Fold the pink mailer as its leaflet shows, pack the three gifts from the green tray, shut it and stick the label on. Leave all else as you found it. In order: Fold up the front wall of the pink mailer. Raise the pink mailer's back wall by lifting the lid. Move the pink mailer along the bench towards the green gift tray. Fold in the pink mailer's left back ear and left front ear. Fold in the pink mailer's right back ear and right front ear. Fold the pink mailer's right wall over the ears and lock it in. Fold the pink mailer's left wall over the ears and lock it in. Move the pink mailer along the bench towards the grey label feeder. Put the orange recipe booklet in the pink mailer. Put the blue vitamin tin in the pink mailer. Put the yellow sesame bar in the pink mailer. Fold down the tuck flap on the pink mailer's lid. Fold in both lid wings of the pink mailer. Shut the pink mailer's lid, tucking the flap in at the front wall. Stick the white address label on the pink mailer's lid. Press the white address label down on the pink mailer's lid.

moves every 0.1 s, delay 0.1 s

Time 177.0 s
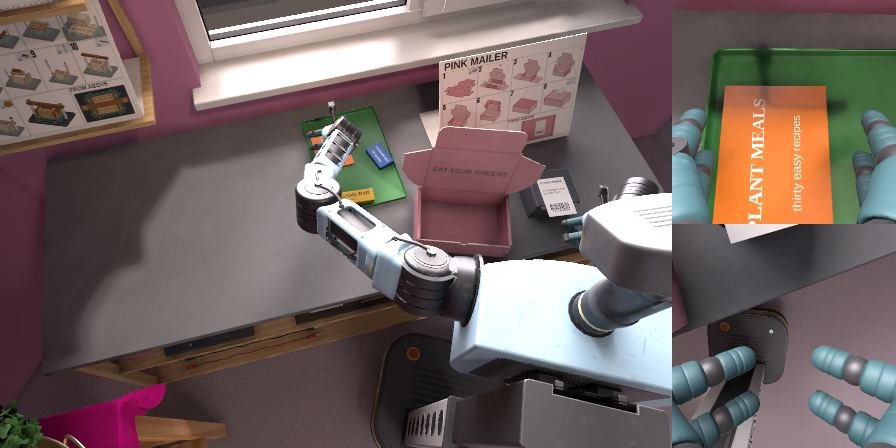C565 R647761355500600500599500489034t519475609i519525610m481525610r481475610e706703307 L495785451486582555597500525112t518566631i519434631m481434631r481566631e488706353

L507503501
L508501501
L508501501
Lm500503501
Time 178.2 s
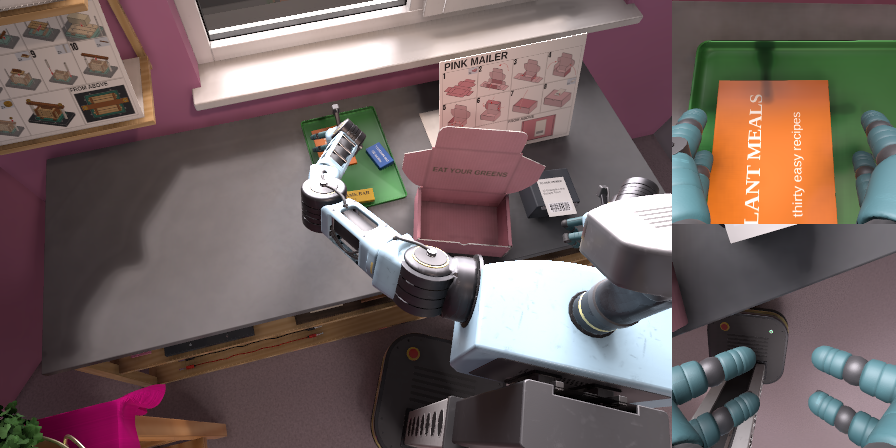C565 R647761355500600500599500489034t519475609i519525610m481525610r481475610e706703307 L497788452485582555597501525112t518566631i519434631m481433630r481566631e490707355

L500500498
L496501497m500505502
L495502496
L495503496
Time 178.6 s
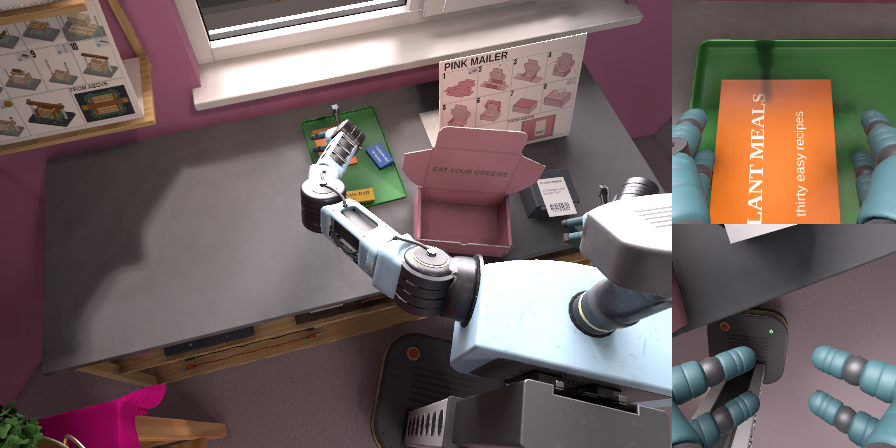C565 R647761355500600500599500489034t519475609i519525610m481525610r481475610e706703307 L496788451485582555597501525112t518566631i519434631m481436632r481566631e490707354

L498502497
L499501498m500501501
hold
Lm500499500
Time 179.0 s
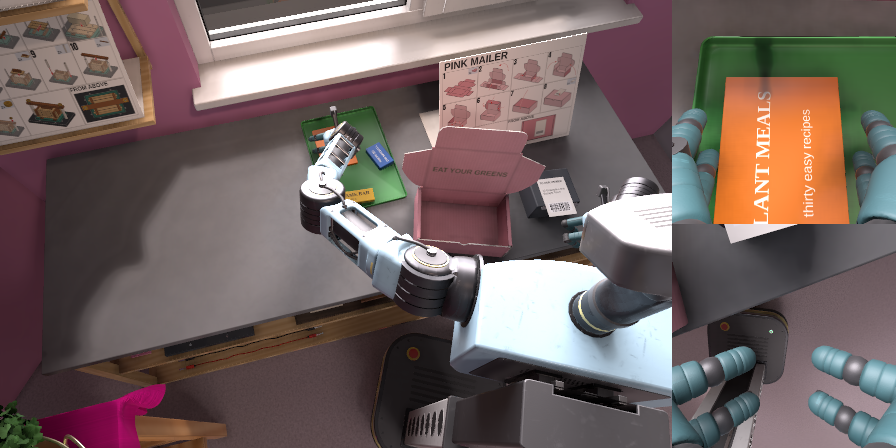C565 R647761355500600500599500489034t519475609i519525610m481525610r481475610e706703307 L496789451486582555597500525112t518566631i519434631m481437632r481566631e490707354

Lt500489500i500511500m500509499r500489500
Lt500488500i500512500r500488500
Lm500509499r500488500
Lt500497501i500506501m500507501r500491502
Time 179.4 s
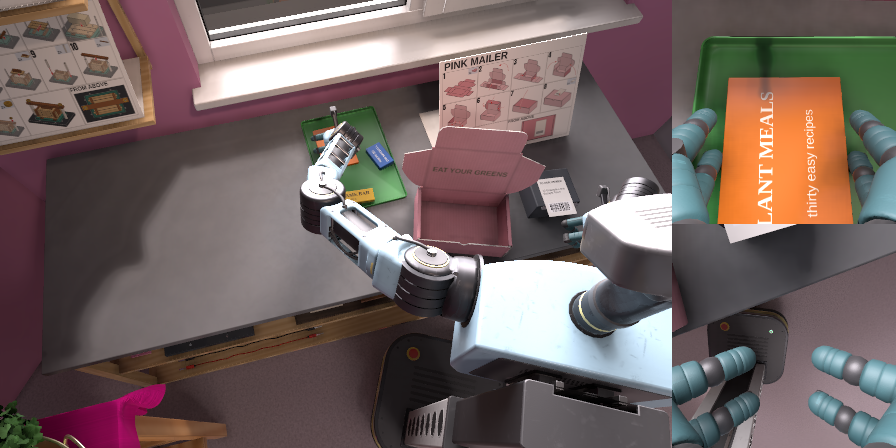C565 R647761355500600500599500489034t519475609i519525610m481525610r481475610e706703307 L496789451486582555597500525096t519556631i519443632m481441631r481560631e490707354

Lt500491502i500516503m500519503r500480504
Lt500483502i500528502m500532503r500467503
L500501499500499500500t500480501i500531500m500537502r500462502
L500501499
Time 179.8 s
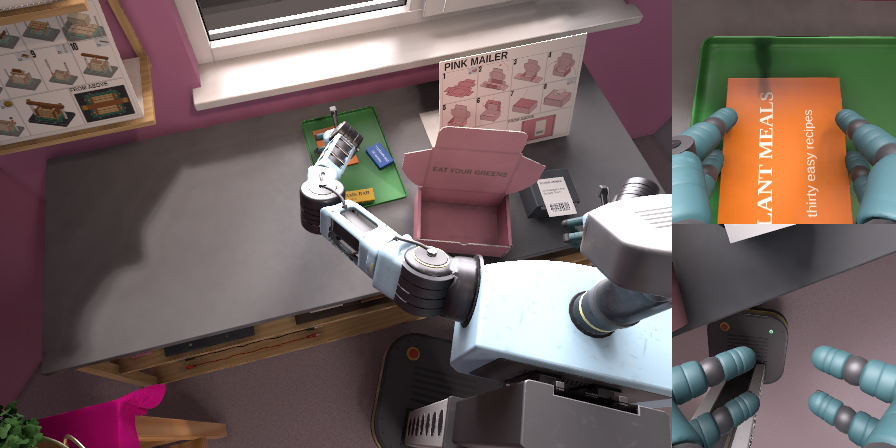C565 R647761355500600500599500489034t519475609i519525610m481525610r481475610e706703307 L496789451486582555597500525057t519540633i519467634m481443632r481558631e490707354

L500497499t500514498i500481497m500505500r500493500
L500490499i500472498m500505499r500494500
L500480499r500493500
L500468499i500487498m500508500r500492500
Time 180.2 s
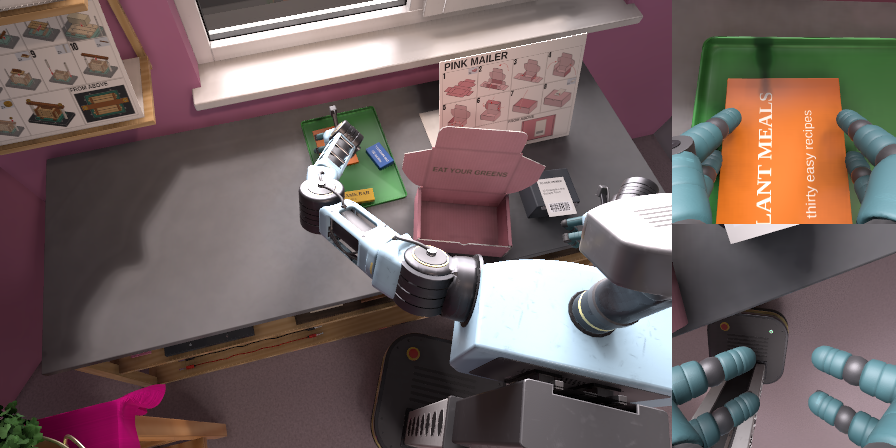C565 R647761356500600500599500489034t519475609i519525610m481525610r481475610e706703307 L495787451485582555597500526085t519552632i519451632m481441630r481559630e489706353

L501459498m500509500r500491500
L501453498m500510501r500490500
L500458499m500511501r500489501
L500472499m500512502r500488502
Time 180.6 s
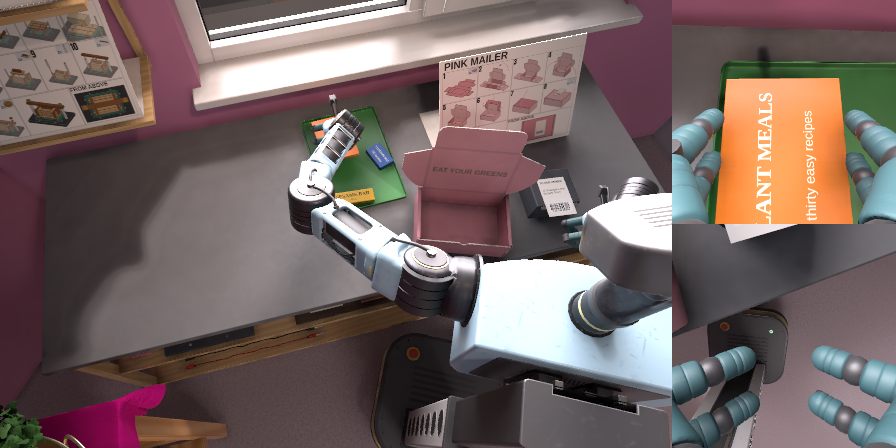C565 R647761355500600500599500489034t519475609i519525610m481525610r481475610e706703307 L496775451485582555597500526091t519554631i519447631m481441629r481558629e485702351

Lm500513503r500487503
L501494499m500514503r500486503
Lm500515503r500485503
Lm500516503
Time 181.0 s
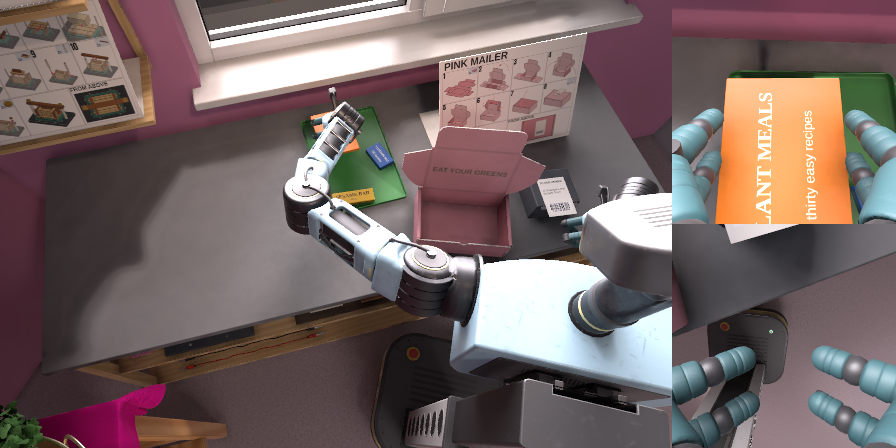C565 R647761355500600500599500489034t519475609i519525610m481525610r481475610e706703307 L495770451485582555597500526091t519554631i519447631m481442630r481558630e483699350

Lm500517503r500484503
Lm500518503r500483503
Lr500482503
L500498498m500519503r500481503
Lr500480503
Lm500521503r500479503
Lm500522502r500478502
Lr500477502
Lm500523502
L502498497501501500500m500524502r500476502
L507497480501509500500m500525502r500475502
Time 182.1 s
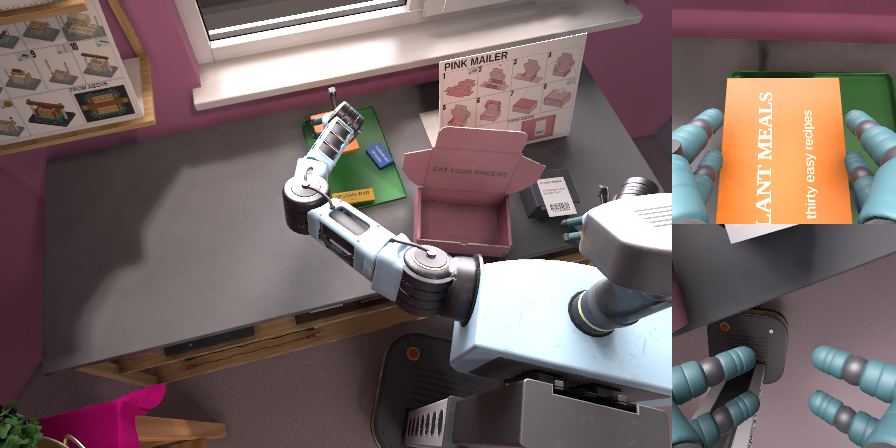C565 R647761355500600500599500489034t519475609i519525610m481525610r481475610e706703307 L495770451485582555597500526091t519554631i519447631m481442631r481558630e483699350

L514495459500519500500r500474502
L519493441500527500500m500527501r500473501
L522492432500531500500
L524492430499532500500m500528501r500472501
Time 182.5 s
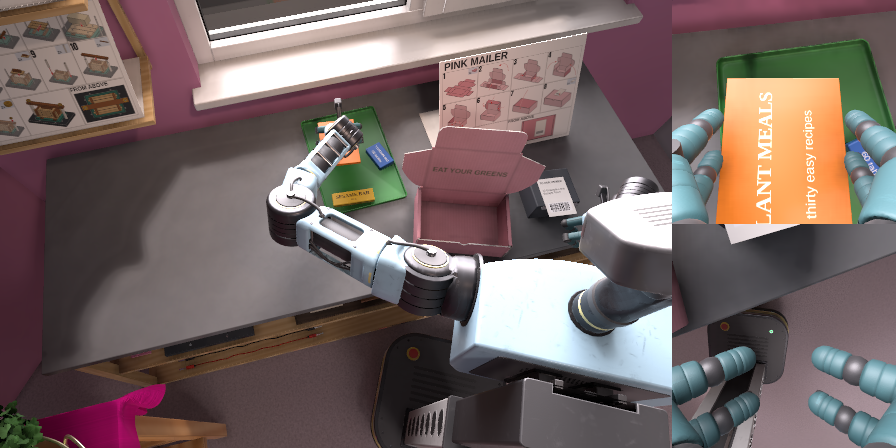C565 R647761355500600500599500489034t519475609i519525610m481525610r481475610e707703307 L500769438496582558600500506091t519554631i519447631m481442630r481558630e476695342

L525493430499532500500m500529501r500471501
L526493432499533499500m500530501r500470501
L527494432499533499500
L528493432499534499500m500531501r500469501
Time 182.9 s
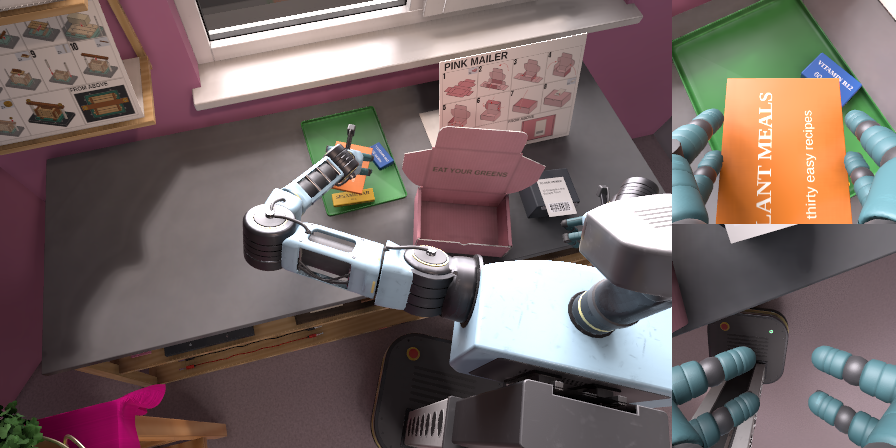C565 R647761355500600500599500489034t519475609i519525610m481525610r481475610e706703307 L508766416517582555595501470091t519554631i519447631m481442630r481558630e467686327

L529493433499534500500m500532500r500468500e494478466
L534494437499535500500r500467500e497482474
L540495443499535499500m500533500e498489481
L548496450499537499500m500534500r500466500
